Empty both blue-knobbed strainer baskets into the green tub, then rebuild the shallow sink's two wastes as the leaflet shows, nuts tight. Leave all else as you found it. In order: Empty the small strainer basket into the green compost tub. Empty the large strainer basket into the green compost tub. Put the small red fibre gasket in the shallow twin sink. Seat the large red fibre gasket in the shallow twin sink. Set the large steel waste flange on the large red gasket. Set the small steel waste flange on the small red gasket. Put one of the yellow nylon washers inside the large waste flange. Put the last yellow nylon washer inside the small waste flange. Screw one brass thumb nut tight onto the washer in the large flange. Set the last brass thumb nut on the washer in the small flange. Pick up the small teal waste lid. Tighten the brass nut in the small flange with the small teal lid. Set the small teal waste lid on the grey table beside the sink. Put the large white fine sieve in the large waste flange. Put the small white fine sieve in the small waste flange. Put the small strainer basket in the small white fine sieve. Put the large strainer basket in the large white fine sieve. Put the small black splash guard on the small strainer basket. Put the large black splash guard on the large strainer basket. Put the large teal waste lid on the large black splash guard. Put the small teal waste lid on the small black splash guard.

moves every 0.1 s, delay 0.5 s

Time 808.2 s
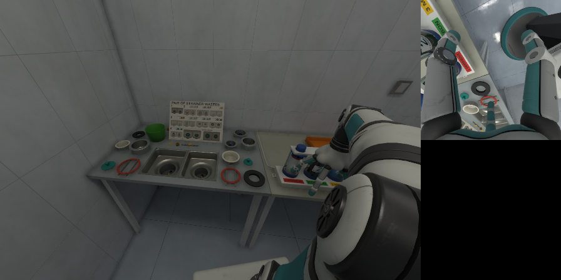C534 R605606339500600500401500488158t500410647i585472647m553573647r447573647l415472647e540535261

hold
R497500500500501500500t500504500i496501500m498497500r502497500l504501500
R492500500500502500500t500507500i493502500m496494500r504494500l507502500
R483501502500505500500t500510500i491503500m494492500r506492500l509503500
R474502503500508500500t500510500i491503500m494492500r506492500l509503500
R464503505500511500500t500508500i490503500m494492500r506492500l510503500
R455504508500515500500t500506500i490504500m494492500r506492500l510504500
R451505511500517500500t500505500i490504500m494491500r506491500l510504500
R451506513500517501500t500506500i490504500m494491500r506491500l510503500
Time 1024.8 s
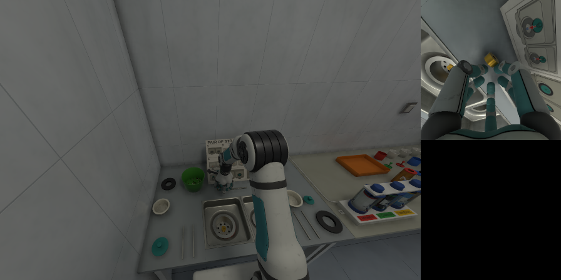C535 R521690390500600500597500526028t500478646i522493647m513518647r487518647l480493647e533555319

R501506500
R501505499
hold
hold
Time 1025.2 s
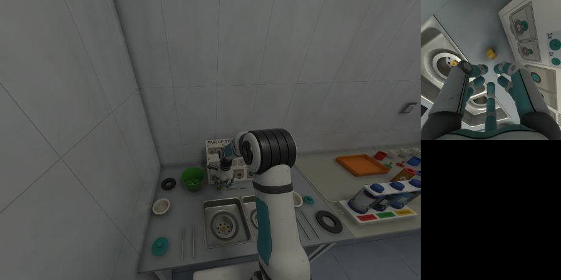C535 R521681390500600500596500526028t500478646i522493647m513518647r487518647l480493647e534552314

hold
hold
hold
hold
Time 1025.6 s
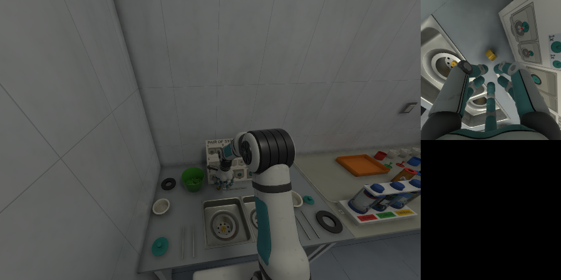C535 R521683390500600500596500527028t500478646i522493647m513518647r487518647l480493647e534552315

hold
R497502501
R493505503
R489509505
R486512505
R491512503
R498510500
R502505496
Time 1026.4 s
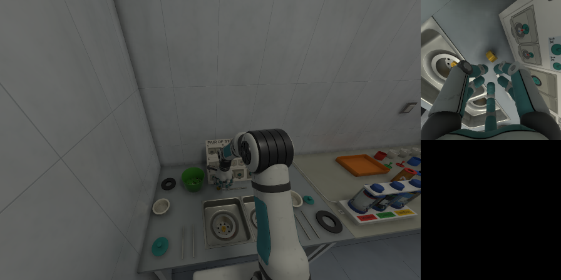C535 R520683391500600500596500527028t500478646i522493647m513518647r487518647l480493647e533553315

R503501492
R504499492
R504499492
R504498493
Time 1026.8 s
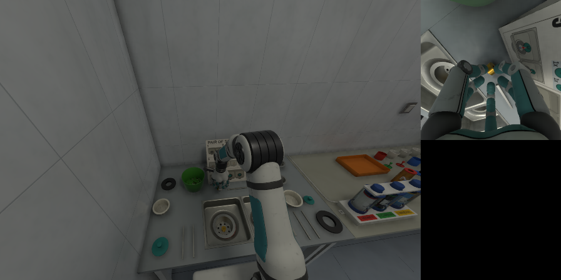C535 R515689393500600500596500527028t500478646i522493647m513518647r487518647l480493647e531556319

R503496493
R501490496
R498484499
R497484501
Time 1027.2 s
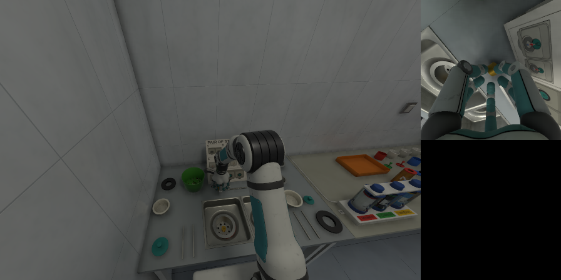C535 R516690390500600500596500527028t500478646i522493647m513518647r487518647l480493647e531556319

R498487501
R500492500
hold
hold
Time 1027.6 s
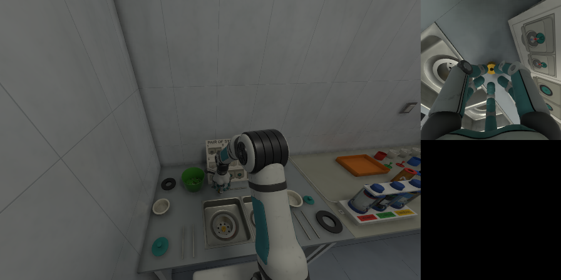C535 R516687388500600500596500527028t500478646i522493647m513518647r487518647l480493647e531554316

hold
hold
hold
hold
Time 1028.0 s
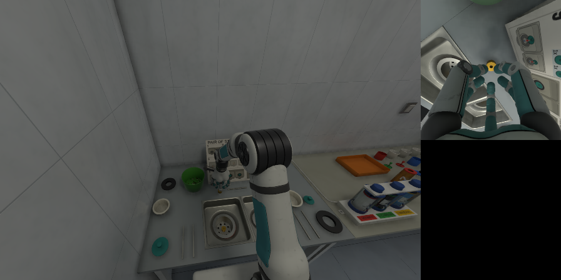C535 R515682389500600500596500527028t500478646i522493647m513518647r487518647l480493647e531552314

hold
R501504500
R501511500
R501516500
R501518500
R501516499
R501511499
R501505498
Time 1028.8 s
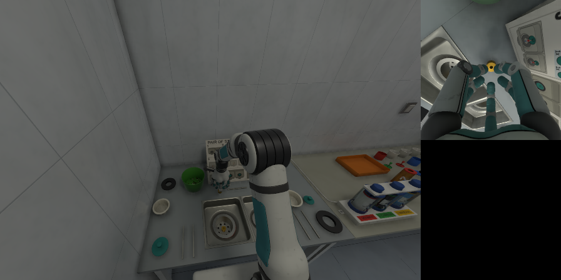C535 R515684389500600500596500527028t500478646i522493647m513518647r487518647l480493647e531552315

R501501499
hold
hold
hold
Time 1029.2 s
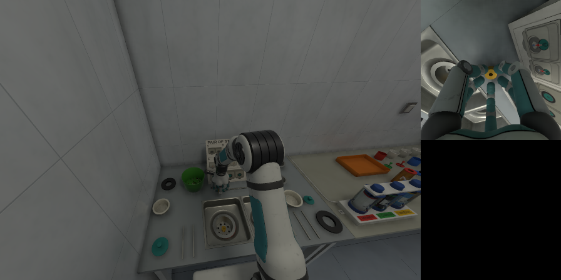C535 R516692389500600500596500527028t500478646i522493647m513518647r487518647l480493647e530556319

Rt500503500i495501499m498497500r502497500l503501500
Rt500505500i494502499m497496500r503496500l505502500
Rm497495500r503495500
Rt500505500i495501500m497495500r502497500l505502500
Rt500503500i501500500m500499499r500499499l501500499
Rt500505497i492503496m494492495r506492495l509503495
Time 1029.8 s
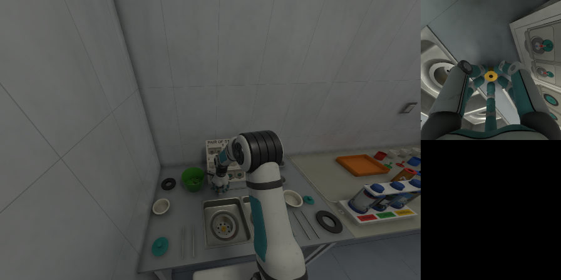C535 R516692389500600500596500527028t500478646i522493647m513518647r487518647l480493647e530556319

Ri492503495
Rt500505497i491503496m494492496r506491496l509503496
Rt500503499i492503496m495493496r506493496l509503496
Rt500504498i491503495m494493495r506492495l510504495
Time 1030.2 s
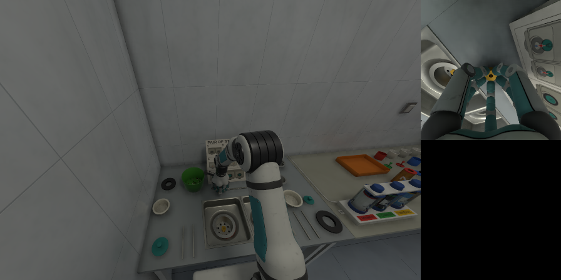C535 R516692389500600500596500527020t500483647i517494647m511515648r489515648l483495648e530556319

Rt500505497i489504494m493492494r507491494l511505494
Rt500506497i488504493m492491493r507490493l512505493
Rt500507497i487505493m491490493r508489493l513505493
R501500499t500508496i486505492m491489492r509488492l514506492
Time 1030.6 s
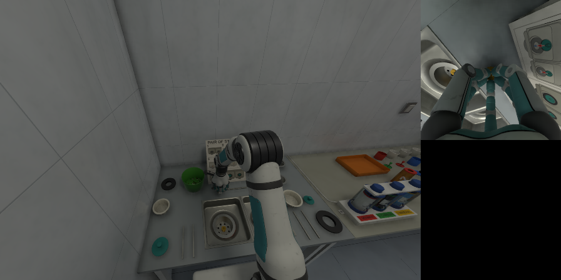C535 R515692389500600500596500527012t500486645i515495646m509511646r491512646l486495646e530556319

R501499499i485505491m490488491r510487491l515506491
R501497499t500509495i484506490m489487490r510486490l517506490
R501493499t500510494i483506489m489486489r511485489l518507489
R501490499t500511493i482506488m488485488r512484488l519507488
R501490499t500512493i480507487m488484487r512483487l520507487
R501492499m487483487r513483486l521508486
Rt500513492i478508486m486482486r514482485l522508485
Rt500514491i477508485m486482485r514481484l523509484
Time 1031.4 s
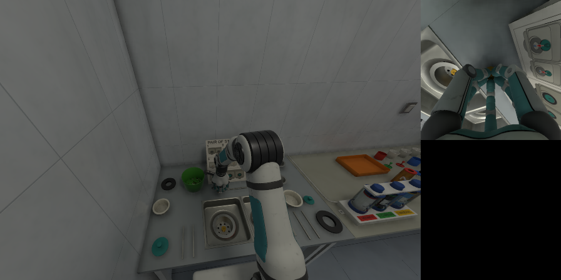C535 R515691389500600500596500527012t500487645i514495646m509511646r491511646l486495646e530556319

Rt500515490i476508483m485481483r515480483l524509483
Rt500516490i475509482m484480482r516479482l525509482
R503498498t500516489i474509481m484479481r516478481l526510481
R506496496t500517489i473509480m483478480r517477480l527510480
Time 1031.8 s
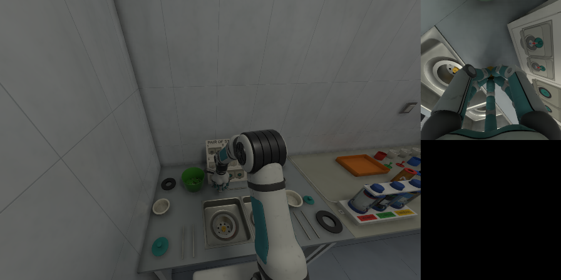C535 R515688389500600500596500527012t500487645i514495646m509511646r491511646l486495647e531554317

R513495492500498500500t500518488i473509479m483477479r517477479l528510479
R523496487500495500500i472510478m482477478r518476477l529511477
R533499481500493500500t500519487i471510477m482476477r518475477
R541499477500492500500t500520486i470510476m481475476r519474475l530511475
R545499474500491500500t500521485i469511474m480474474r520474474l531511474
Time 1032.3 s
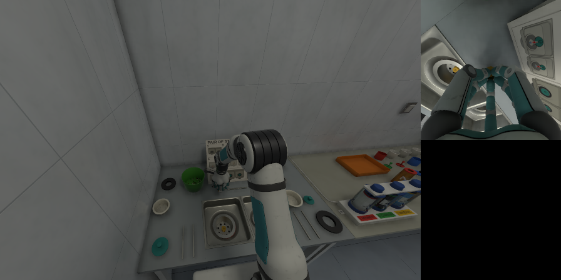C535 R516688389500600500596500527012t500487645i514495646m509511646r491511646l486495647e531554317

R547498473500491500500i468511474r520473473l532512473
R547498473500490500500t500522484i467511473m479473472r521472472l533512472
R547499473500490500500t500523483i466511471m479472471r521472471l534512471
R547499474500491499500i466512470m478472470r522471470l535512470
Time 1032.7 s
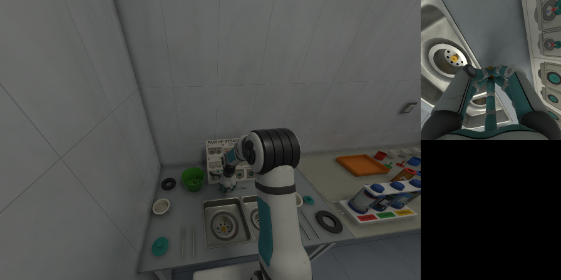C535 R527687382500600500594500535012t500487645i514495646m509511646r491511647l486495647e535551313

R546499473500491499500t500524482i465512469m478471469r522470468l535513468
R546502474500490500500t500525481i464512468m478470468r523470467l536513467
R545508475499490500500i463512467m477470467r523469466l537513466
R537519479499491499500t500526480i463513466m477469465r523468465l537513465
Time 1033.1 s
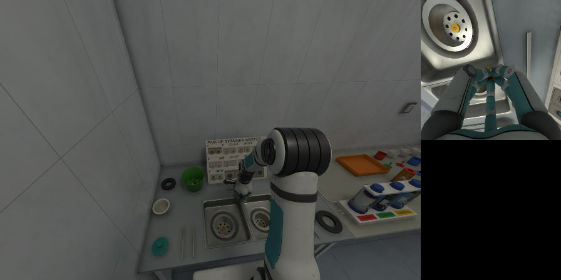C535 R547686371499600500588500548012t500487645i514495646m509511646r491511647l486495647e543546306

R526533485500492499500t500527479i462513464m476468464r524468463l538514463
R515540491500494499500
R506539496500496499500t500528478i461513462m475467462r525467461l539514461
R501530498t500528477i460513461m475467460r525466460l540514460
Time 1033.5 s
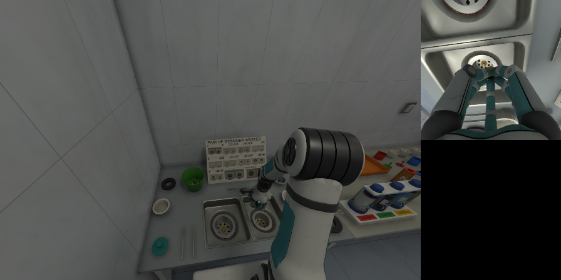C535 R568688359499600501580501560012t500487645i514495646m509511646r491511647l486495647e551543300

R500519499500498500500
R500509500
R500503499
hold
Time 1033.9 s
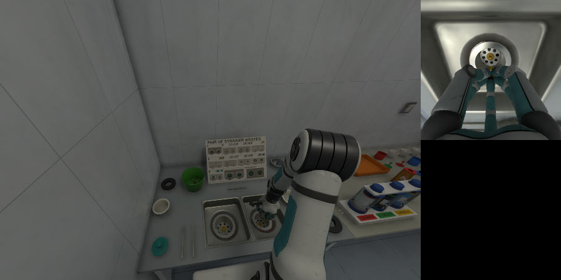C535 R578702354499600500573500569012t500487645i514495646m509511646r491511647l486495647e559549307

hold
hold
hold
hold
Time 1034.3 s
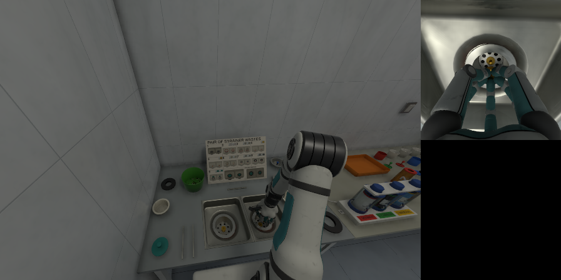C535 R578710354499600500571501570012t500487645i514495646m509511646r491511647l486495647e563554314

hold
hold
R499499499
hold
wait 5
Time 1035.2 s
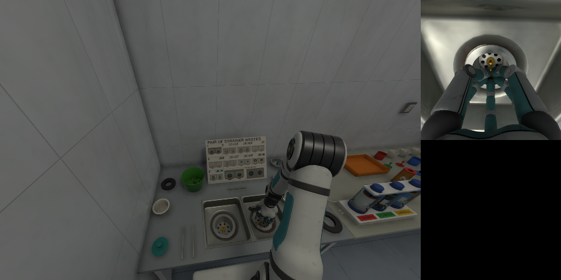C535 R577710353499600500571501570012t500487645i514495646m509511646r491511647l486495647e563554315

R501503499
R501509499
R500514499
R500515499
R500513499
R500508499
R500504499
hold
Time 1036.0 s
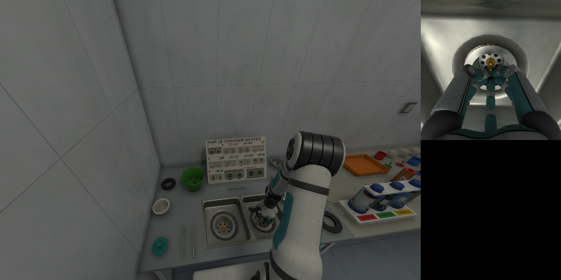C535 R578711354500600500571500570012t500487645i514495646m509511646r491511647l486495647e563556316

hold
hold
Rt500526480i462513466m477469465r524468465l538513465
Rt500516490i475509482m484480482r516479482l525509482
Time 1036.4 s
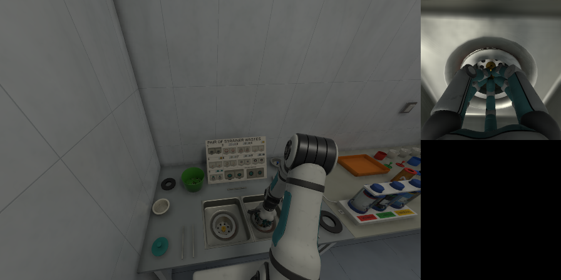C535 R577718353499600500571501570012t500487645i514495646m509511646r491511647l486495647e565560320

Rt500502499i493503496m496496496r504495496l506503496
Rt500497501i501500500m501502500r499502500l499500500
hold
Rt500497502m501502501l498501500
Rt500499501
Rl499500500
hold
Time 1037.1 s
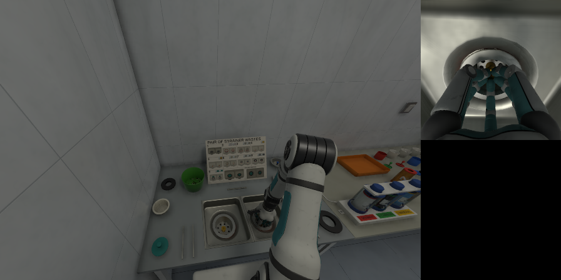C535 R578718353500600500571500570012t500487645i514495646m509511646r491511646l486495647e565560321

hold
R500496499t500498500i502499500m501502500r499502500l498499500
R500491499t500495500i505498500m503505500r496505500l495498500
R500485499t500494500i505498500m503505500l495498500
R500481500t500496500
R500484499
